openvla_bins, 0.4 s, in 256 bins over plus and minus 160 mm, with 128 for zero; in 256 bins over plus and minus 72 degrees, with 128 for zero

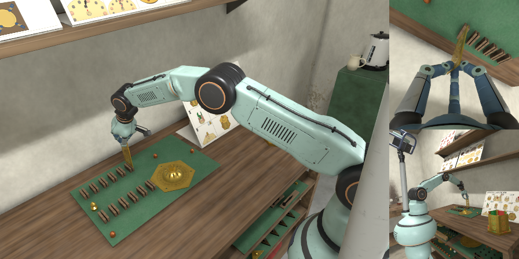R -279 45 1050, -25 58 78, -72 43 -55, 0, tips 0 -8 146, 5 4 146, -5 4 146. Base. Camera 1587, -5 -82 -57

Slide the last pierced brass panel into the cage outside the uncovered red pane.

177 106 136 125 142 135 37 128 128 128 128 128 128 128 128 128 128 128 128
